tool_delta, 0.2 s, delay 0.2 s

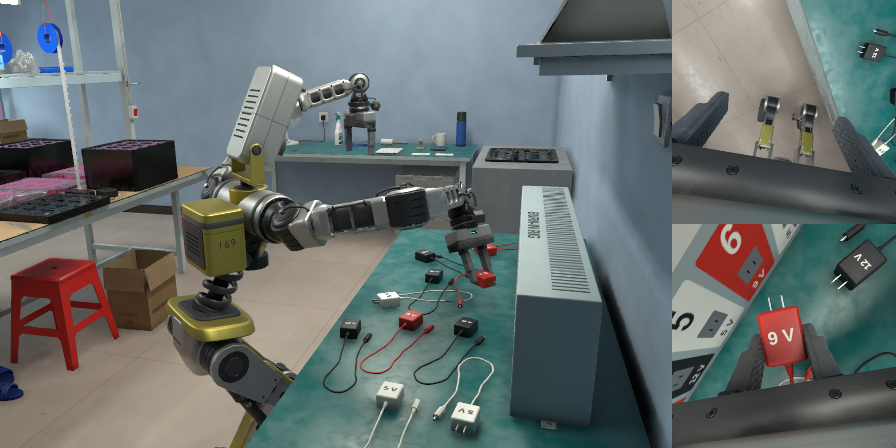R 343 516 1338, 23 87 -44, -88 0 -47, 39. L 70 274 1867, 0 100 0, 56 0 -83, 110. Base. Camera 605, -1 27 96, 100 3 0

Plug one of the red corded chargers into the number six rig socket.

R525524518537500436490 L500500500500500500500 B500500500
